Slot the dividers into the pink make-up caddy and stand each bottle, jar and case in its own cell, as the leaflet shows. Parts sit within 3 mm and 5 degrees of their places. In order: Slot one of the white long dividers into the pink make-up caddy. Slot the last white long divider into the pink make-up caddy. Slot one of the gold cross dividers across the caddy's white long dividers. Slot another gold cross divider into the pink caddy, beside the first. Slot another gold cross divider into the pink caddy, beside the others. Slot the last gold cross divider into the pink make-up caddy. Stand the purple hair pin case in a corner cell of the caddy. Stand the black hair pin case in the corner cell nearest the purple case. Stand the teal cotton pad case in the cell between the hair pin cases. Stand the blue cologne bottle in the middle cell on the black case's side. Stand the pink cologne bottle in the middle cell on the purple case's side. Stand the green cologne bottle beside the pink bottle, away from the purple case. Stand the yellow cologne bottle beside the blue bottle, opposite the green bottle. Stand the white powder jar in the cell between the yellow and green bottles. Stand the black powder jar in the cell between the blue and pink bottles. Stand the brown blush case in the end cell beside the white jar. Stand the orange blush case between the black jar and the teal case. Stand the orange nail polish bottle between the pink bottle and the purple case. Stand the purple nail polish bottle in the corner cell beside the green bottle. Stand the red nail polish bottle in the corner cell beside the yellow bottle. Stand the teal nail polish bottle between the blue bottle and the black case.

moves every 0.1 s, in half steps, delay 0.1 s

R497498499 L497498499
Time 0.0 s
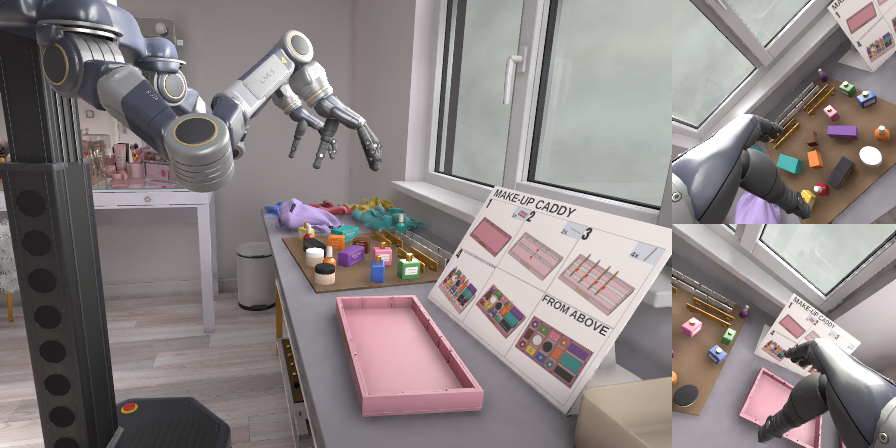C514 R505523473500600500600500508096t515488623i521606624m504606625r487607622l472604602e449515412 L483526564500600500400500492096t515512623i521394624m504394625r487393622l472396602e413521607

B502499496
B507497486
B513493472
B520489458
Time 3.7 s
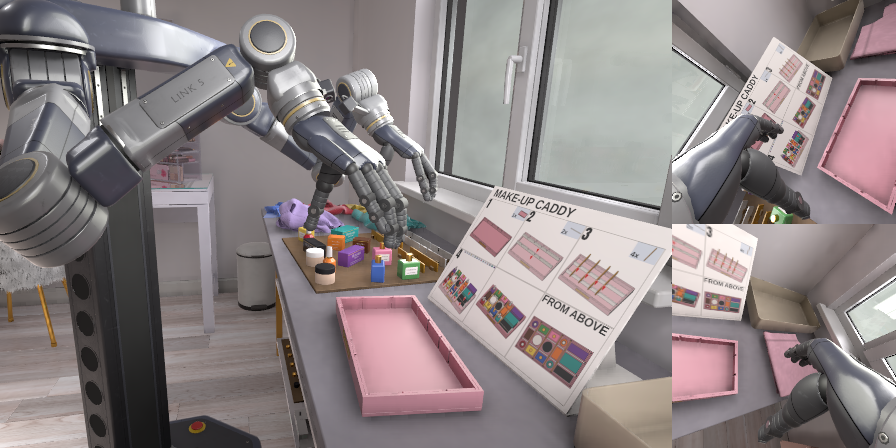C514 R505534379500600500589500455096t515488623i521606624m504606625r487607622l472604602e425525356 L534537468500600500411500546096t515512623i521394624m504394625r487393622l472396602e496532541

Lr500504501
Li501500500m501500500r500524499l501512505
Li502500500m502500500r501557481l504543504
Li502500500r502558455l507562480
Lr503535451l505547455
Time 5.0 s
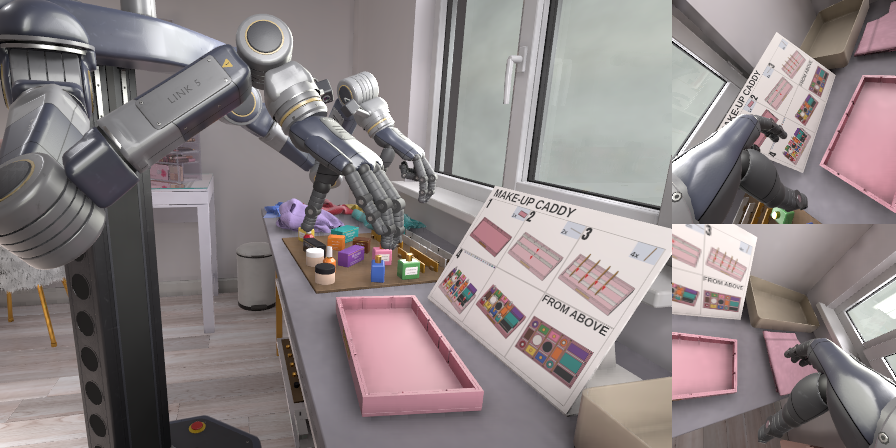C514 R504534378500600500589500454096t515488623i521606624m504606625r487607622l472604602e424526356 L535539471500600500410500543080t515501624i523409625m506405625r490460566l479461560e494534543

R460498482500508500500 L535540597500480500500t500488500i500512500m500512500e437530540
R453498479500510500500 L539544608500478500500t500488500i500512500m500512500e433528540
R447500475500510500500 L539544613499476498500t500489500i500512500m500512500e435526531
R442500473500510500500 L540544612502476499500t500490500i500512500m500512500
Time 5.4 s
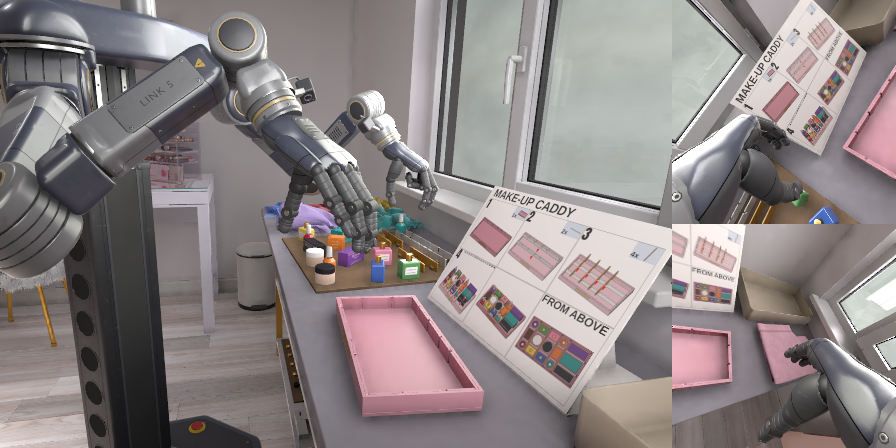C514 R495534374500600500586500449096t515488623i521606624m504606625r487607622l472604602e418528355 L543547492499600500405499530050t515487624i524424625m506420625r490460566l479461560e480540552

R438498471500510500500 L540544610502478499500t500491500m500512500
R435498468500512500500e449508492 L540546612501478497500t500490500i500505500m500505500
R433500469501512502500e436490480 L540546612501478497500t500491500i500503500m500505500
R434500471501512502500e428476476 L540544610500478500500t500496500m500504500
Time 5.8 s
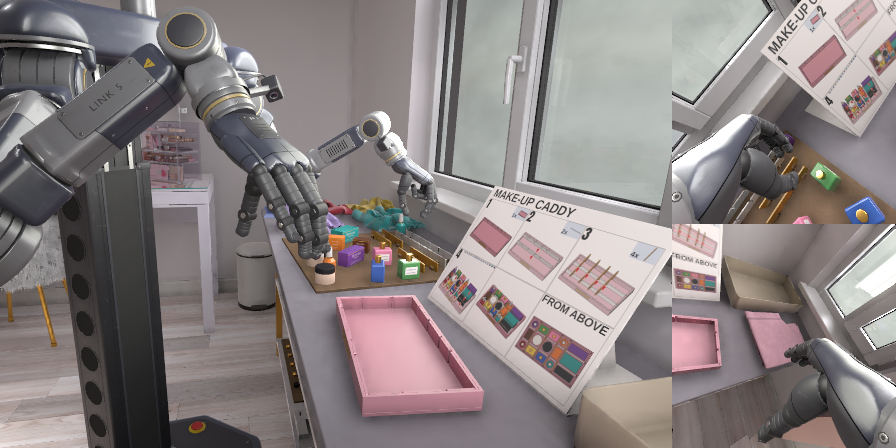C514 R480534367500600500581500441096t515488623i521606624m504606625r487607622l472604602e403531352 L554559520500600500401500511023t515473625i524436625m506434625r490460566l479461560e467546556

R434498471500512500500e419470478 L540544610500476500500t500499499i500502499m500502499
R436498470500512500500e418468483 L542544611502476499500t500493498i499504499m500504498r500499499l500500498
R438498471500510500500e419466489 L542544611502478499500t500499500i500501500m500501500r500499500l500500499
R442500473501510502500e430482499 L541544609501478497500t500495499i500502500m500503500r500500499l500500499
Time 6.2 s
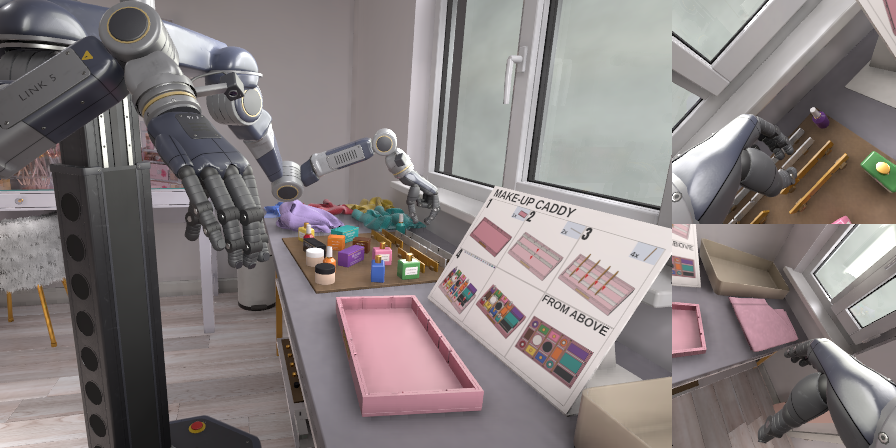C514 R468534361500600500575500434096t515488623i521606624m504606625r487607622l472604602e389526349 L562568542499600500400499495015t515468624i524439625m506438624r490460566l479461560e466545557

R447500475501510502500e444496508 L540544607501478497500t500502501i500498501m501499501
R453498477500508500500e446490509 L539544599501478497500r500500501l500500501
R460500482500506500500e450480507 L533540584501482497500r500500501
R468500485500506500500 L524534562502488499500m500499500
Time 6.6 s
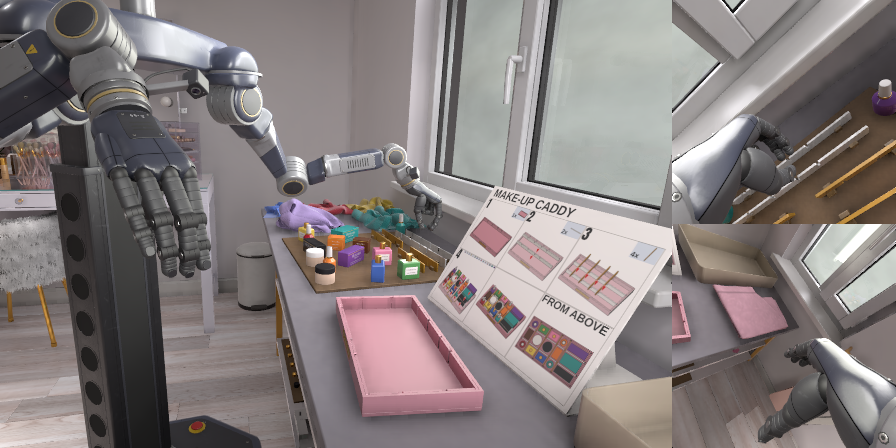C514 R456534355500600500570500429096t515488623i521606624m504606625r487607622l472604602e374523350 L572579566500600500402499478014t515467624i523438626m507438625r490460565l478461559e469542559

R477498489 L514524538502492499500t500501500
R486498494500502500500 L508514516501496497500
L504504504501498497500
hold
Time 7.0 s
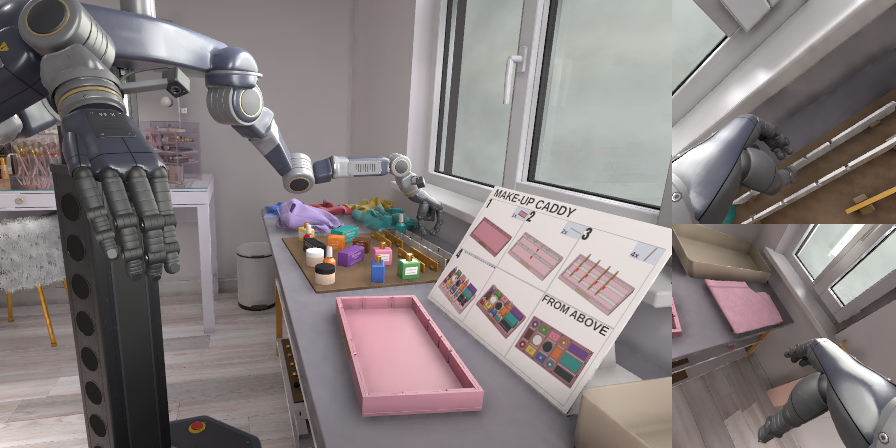C514 R451534353500600500568500427096t515488623i521606624m504606625r487607622l472604602e368522352 L575585576500600500404500472016t515469624i523438626m507438625r490460566l478461560e473540559

hold
hold
L497498499
hold
R496500500
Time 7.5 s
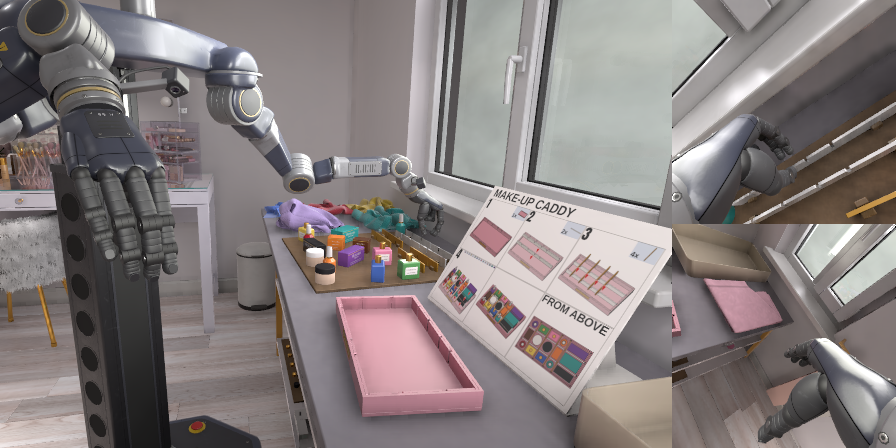C514 R451534353500600500568500427096t515488623i521606624m504606625r487607622l472604602e368522351 L576586576500600500404500471016t515469624i523438626m507437625r490460566l478461560e473540559

hold
hold
L498504501
L500510500
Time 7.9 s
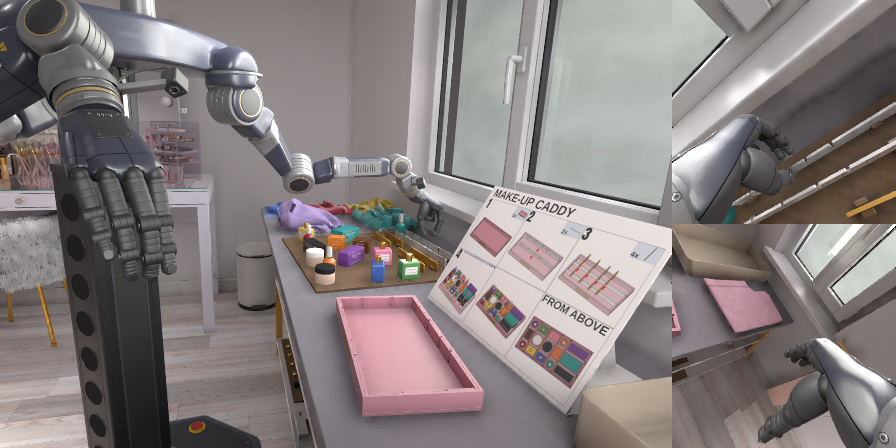C514 R451534353500600500568500427096t515488623i521606624m504606625r487607622l472604602e367522352 L576586576500600500404500471016t515469624i523438626m507437625r490460566l478461560e473540558

L500518500
L500522500
L498526501
L498524501500500500500
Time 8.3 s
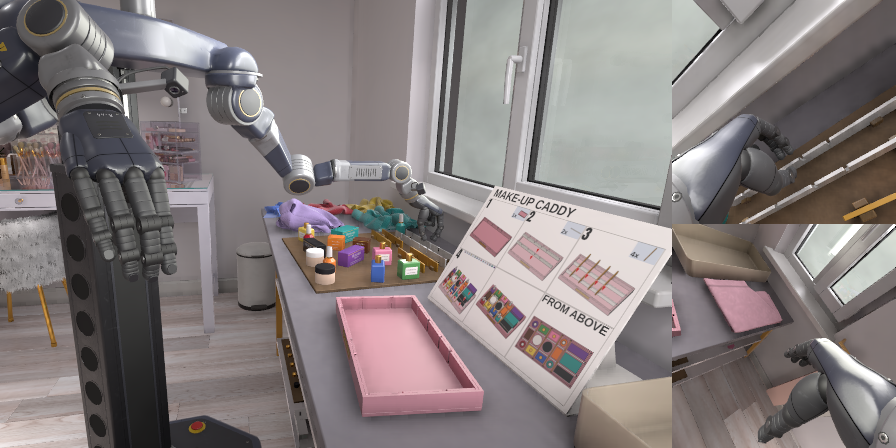C514 R451534353500600500568500427096t515488623i521606624m504606625r487607622l472604602e368522352 L576590576500600500404500471016t515469624i523438626m507437625r490460566l478461560e473541557

L498518501
L500510500
hold
L497500499
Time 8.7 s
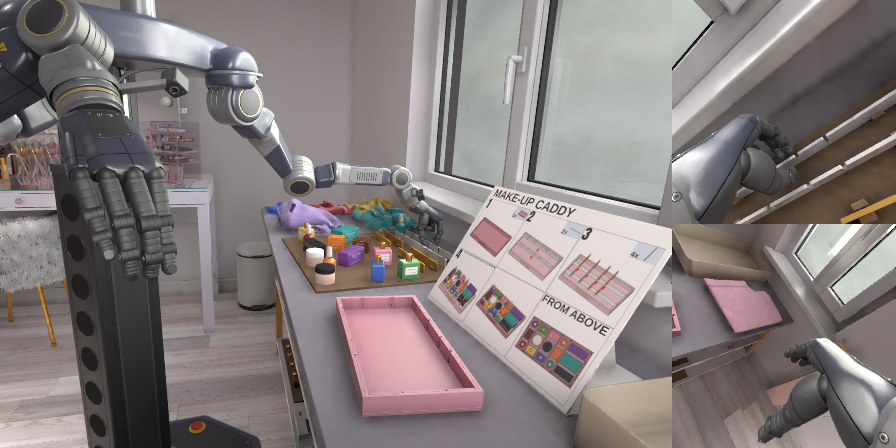C514 R451534353500600500568500427096t515488623i521606624m504606625r487607622l472604602e367522352 L576594576500600500404500472016t515469624i523438626m507437625r490460566l478461560e474541556

hold
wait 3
L497496499
hold
hold
